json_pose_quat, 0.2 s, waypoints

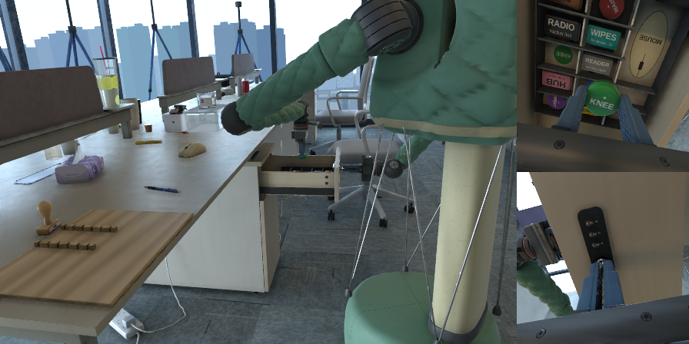R 450 -251 605, 87 49 0, 0 0 -100, 4. L 628 -166 669, 1 -3 -100, -48 87 -4, 40. Base. Camera -412 1295 1140, 64 -71 -29, -75 -66 -5
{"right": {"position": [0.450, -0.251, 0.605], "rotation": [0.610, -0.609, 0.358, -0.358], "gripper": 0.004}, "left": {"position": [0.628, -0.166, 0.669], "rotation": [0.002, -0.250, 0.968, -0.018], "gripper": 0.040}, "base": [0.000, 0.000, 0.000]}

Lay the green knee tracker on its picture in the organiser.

{"right": {"position": [0.450, -0.252, 0.604], "gripper": 0.000}, "left": {"position": [0.654, -0.228, 0.636], "rotation": [0.007, -0.251, 0.968, -0.023], "gripper": 0.030}}
